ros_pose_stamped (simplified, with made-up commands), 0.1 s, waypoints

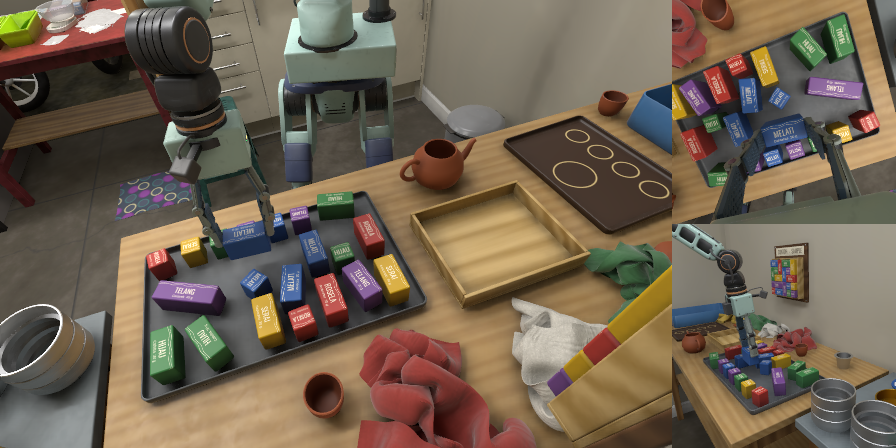R 604 -126 915, 12 3 -99, 24 -97 0, 70. Camera 982 67 1352, -65 -7 -75, -2 100 -8
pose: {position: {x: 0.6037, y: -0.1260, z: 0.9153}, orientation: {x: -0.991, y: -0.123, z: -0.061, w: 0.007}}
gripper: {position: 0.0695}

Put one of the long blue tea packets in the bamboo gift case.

pose: {position: {x: 0.6029, y: -0.0356, z: 0.9408}, orientation: {x: -0.991, y: -0.119, z: -0.056, w: 0.006}}
gripper: {position: 0.0667}
